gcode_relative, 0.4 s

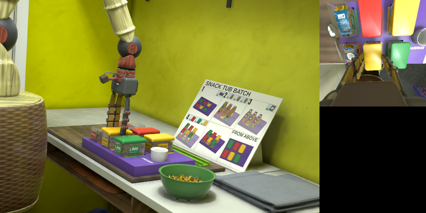R 449 -65 899, -4 6 -100, 1 -100 -6, 59. Base. Camera -464 -1613 1314, 56 81 -18, 83 -56 9

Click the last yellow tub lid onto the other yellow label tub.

G91 G1 X0.4 Y0.6 Z-8.2 A-2.8 B-2.0 C0.1 S46.0
